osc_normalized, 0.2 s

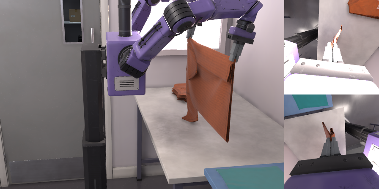R 475 -279 473, -23 -1 -97, -97 -4 23, 5. L 451 347 473, -22 -1 -97, 97 4 -22, 6. Base. Camera -44 -1521 744, 11 94 -31, 99 -11 1

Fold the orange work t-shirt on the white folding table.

[0.093, 0.007, -0.102, 0.003, -0.048, -0.001, 0.85, 0.091, 0.007, -0.102, 0.002, -0.044, 0.000, 0.84, 0.000, 0.000, 0.000]
